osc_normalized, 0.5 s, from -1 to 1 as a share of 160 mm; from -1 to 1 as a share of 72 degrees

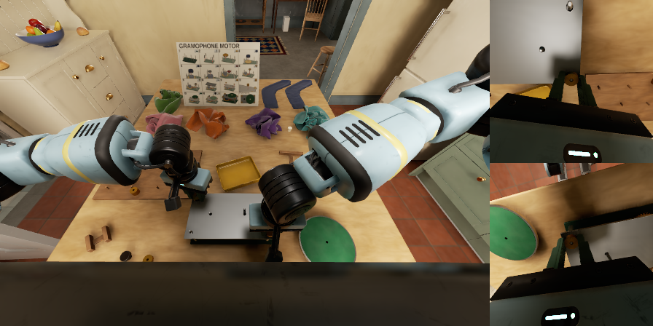R 299 -66 92, 0 -1 -100, -1 100 -1, 24. L 399 145 92, 1 0 -100, 24 97 0, 25. Base. Head 0 52. Camera 176 0 534, 62 0 -79, 0 -100 0

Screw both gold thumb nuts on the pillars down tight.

[-0.001, 0.003, -0.001, -0.004, -0.007, -0.828, 1.00, -0.001, -0.005, -0.002, 0.004, 0.005, -0.826, 1.00, 0.000, 0.000, 0.000, 0.000, 0.000]
